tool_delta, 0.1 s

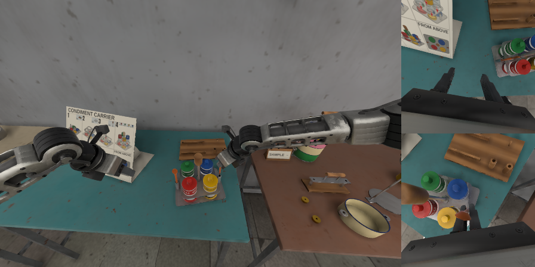R 84 424 367, -28 90 34, 77 0 63, 7. L -264 370 288, 9 90 42, 97 2 -26, 60. Base. Camera 558, 0 60 80, 100 0 0

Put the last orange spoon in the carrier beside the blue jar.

R498501505500500499493 L500500500 B500500500
